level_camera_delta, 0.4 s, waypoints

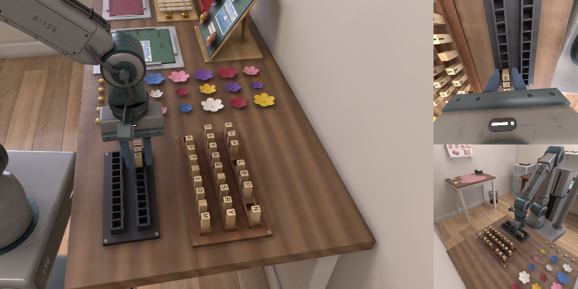R -141 569 570, 1 100 0, -98 1 -18, 28. Camera 611, 2 68 73, 100 -3 0

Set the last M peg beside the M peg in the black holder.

R500485500500500501500
